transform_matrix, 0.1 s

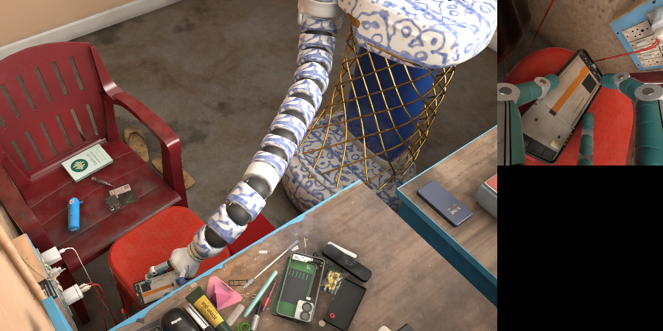R 1007 219 489, 71 -18 -68, 6 -95 32, 66, tips 0 -38 144, 33 19 146, -32 33 146. Camera 1216 909 1836, -38 -52 -77, -82 58 2
matrix: 0.705 0.060 0.707 1.007 0.266 -0.946 -0.184 0.219 0.658 0.318 -0.683 0.489; gripper: 0.066; thumb: 0.000 -0.038 0.144; index: 0.033 0.019 0.146; middle: -0.032 0.033 0.146

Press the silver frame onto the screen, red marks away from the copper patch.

matrix: 0.706 0.061 0.706 1.008 0.267 -0.946 -0.186 0.219 0.656 0.320 -0.683 0.488; gripper: 0.051; thumb: 0.000 -0.040 0.146; middle: -0.032 0.019 0.146
